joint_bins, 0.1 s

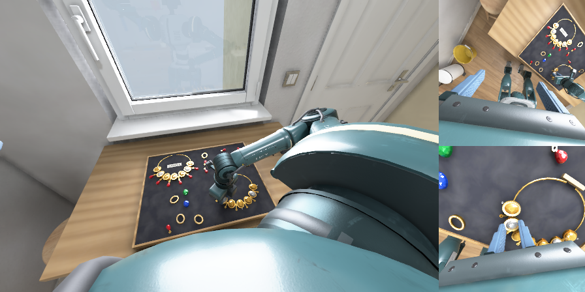R joints 53 63 -91 126 -125 74 55, 297 -242 846, 1 -1 -100, 22 -98 1, 27. L joints 136 37 -104 100 -52 98 -119, 388 150 1277, 0 0 -100, 0 -100 0, 110. Torso joints 472. Base. Head -39 44. Camera 92 -52 1403, 56 -46 -69, -63 -77 0

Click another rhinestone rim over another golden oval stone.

129 129 129 129 129 129 128 106 128 128 128 128 128 128 128 255 128 128 128 128 128 128
